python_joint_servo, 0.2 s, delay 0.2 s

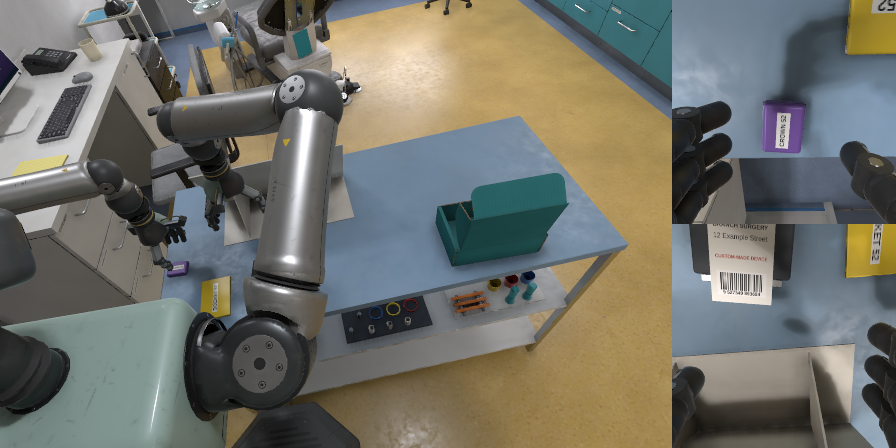R joints 120 22 -114 101 -72 25 74, 524 -98 219, 0 0 -100, -5 100 0, 109, tips 0 -64 145, 23 62 147, 0 62 147, -23 62 147. L joints 104 27 -115 99 -70 9 159, 536 140 100, 1 1 -100, -100 4 -1, 73, tips 0 48 145, 23 -43 146, 0 -43 147, -23 -43 147. Torso joints 778. Base. Camera -97 -362 893, 62 3 -78, -12 -98 -13
right.servo_j([2.095, 0.378, -1.997, 1.760, -1.262, 0.435, 1.291])
right.gripper.move(0.109)
right.move_thumb(0.000, -0.064, 0.145)
right.move_index(0.023, 0.062, 0.147)
right.move_middle(0.000, 0.062, 0.147)
right.move_ring(-0.023, 0.062, 0.147)
left.servo_j([1.821, 0.471, -2.001, 1.728, -1.228, 0.157, 2.768])
left.gripper.move(0.073)
left.move_thumb(0.000, 0.048, 0.145)
left.move_index(0.023, -0.043, 0.146)
left.move_middle(0.000, -0.043, 0.147)
left.move_ring(-0.023, -0.043, 0.147)
torso.move(0.778)
base.move(0.000, 0.000, 0.000)

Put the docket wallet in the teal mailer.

right.servo_j([2.095, 0.379, -1.996, 1.762, -1.262, 0.436, 1.291])
right.move_index(0.023, 0.063, 0.147)
right.move_ring(-0.023, 0.063, 0.147)
left.servo_j([1.767, 0.465, -2.014, 1.712, -1.193, 0.104, 2.770])
left.gripper.move(0.068)
left.move_thumb(0.000, 0.043, 0.145)
left.move_index(0.023, -0.042, 0.146)
left.move_middle(0.000, -0.042, 0.147)
left.move_ring(-0.023, -0.042, 0.147)
